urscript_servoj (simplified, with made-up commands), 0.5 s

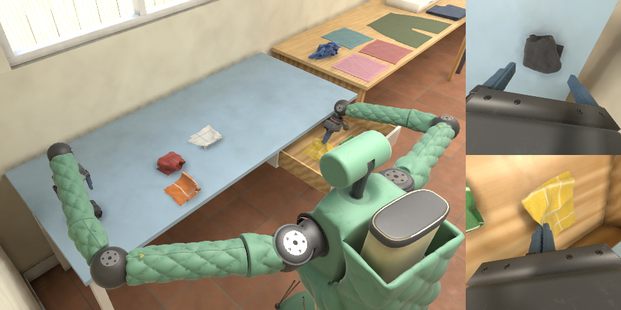R joints 84 78 -96 101 -66 72 -172, 683 -513 708, -3 45 -89, -13 88 45, 2. L joints 114 73 -106 76 95 -98 14, 756 761 941, 0 0 -100, -20 98 -1, 105. Torso joints 461. Base. Camera -439 757 2031, 64 -39 -66, -52 -85 -1
right: servoj([1.4748, 1.3622, -1.6713, 1.7548, -1.1590, 1.2481, -2.9978])
right: rq_move(250)
left: servoj([1.9834, 1.2711, -1.8452, 1.3300, 1.6616, -1.7050, 0.2523])
left: rq_move(11)
set_torso([0.461])
set_base([0.000, 0.000, 0.0000])

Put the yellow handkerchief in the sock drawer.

right: servoj([1.0975, 1.3537, -1.2439, 1.7178, -1.1785, 1.3188, -3.0083])
right: rq_move(255)
left: servoj([1.9820, 1.2708, -1.8395, 1.3290, 1.6603, -1.7094, 0.2522])
set_torso([0.459])
set_base([0.000, 0.000, 0.0001])
